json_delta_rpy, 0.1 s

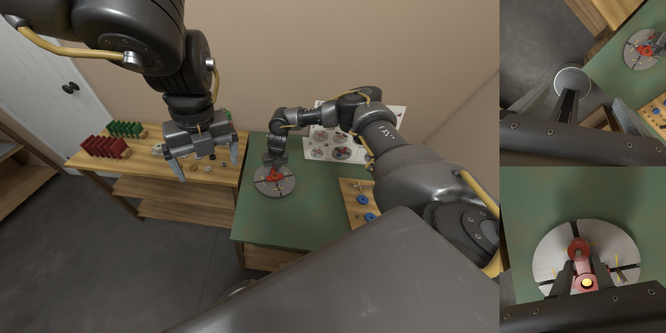R 548 -341 41, 0 0 -100, -17 -99 0, 34. L 384 -45 389, 0 0 -100, 0 -100 0, 110. Base. Camera 122 -32 674, 60 -26 -76, -40 -92 0

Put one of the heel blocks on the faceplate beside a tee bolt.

{"right": {"position": {"x": 0.1, "y": -0.1, "z": 7.4}}}
